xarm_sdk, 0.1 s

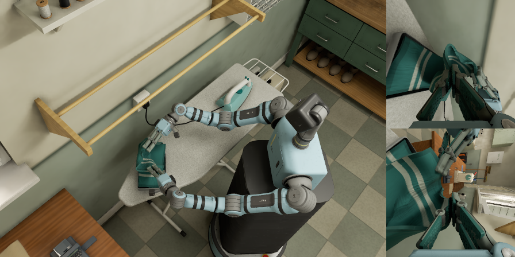R 633 -137 1064, 62 69 -37, 23 29 93, 4. L 612 -48 1013, 48 -80 -37, 19 -32 93, 3. Camera 568 733 2571, -8 -54 -84, -100 4 7
right.set_servo_cartesian([633.1, -137.2, 1063.8, 111.8, 1.2, 138.5])
right.set_gripper_position(27)
left.set_servo_cartesian([611.9, -47.7, 1012.6, 111.5, -0.1, 31.0])
left.set_gripper_position(20)

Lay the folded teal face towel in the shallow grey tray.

right.set_servo_cartesian([639.0, -118.9, 1052.6, 111.9, 1.6, 137.7])
right.set_gripper_position(44)
left.set_servo_cartesian([612.1, -33.7, 995.3, 113.7, -0.6, 32.9])
left.set_gripper_position(0)
